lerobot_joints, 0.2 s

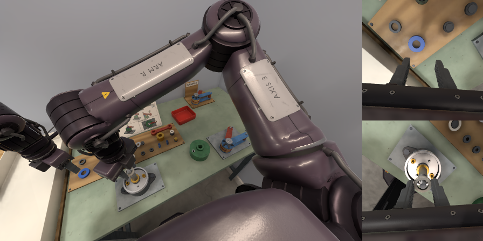R joints 121 4 -103 109 -69 26 -29, 350 58 152, -1 0 -100, 71 -70 0, 31. L joints 126 46 -133 104 -69 19 -82, 483 267 105, 0 0 -100, -70 -71 0, 45. Torso joints 726. Base. Camera 128 -33 570, 62 -30 -72, -44 -90 0
{"right_j1.pos": 121.4, "right_j2.pos": 3.9, "right_j3.pos": -103.1, "right_j4.pos": 109.0, "right_j5.pos": -69.2, "right_j6.pos": 26.1, "right_j7.pos": -29.2, "right_grip.pos": 28, "left_j1.pos": 126.0, "left_j2.pos": 45.9, "left_j3.pos": -133.1, "left_j4.pos": 104.3, "left_j5.pos": -68.8, "left_j6.pos": 19.5, "left_j7.pos": -81.9, "left_grip.pos": 41, "t1.pos": 726.2, "forward.pos": 0.0, "left.pos": 0.0, "turn_left.pos": 0.0}

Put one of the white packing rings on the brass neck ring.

{"right_j1.pos": 121.2, "right_j2.pos": 3.9, "right_j3.pos": -103.3, "right_j4.pos": 108.8, "right_j5.pos": -69.1, "right_j6.pos": 25.9, "right_j7.pos": -29.3, "right_grip.pos": 0, "left_j1.pos": 126.0, "left_j2.pos": 45.9, "left_j3.pos": -133.1, "left_j4.pos": 104.3, "left_j5.pos": -68.8, "left_j6.pos": 19.5, "left_j7.pos": -81.9, "left_grip.pos": 41, "t1.pos": 726.2, "forward.pos": 0.1, "left.pos": -0.1, "turn_left.pos": 0.0}
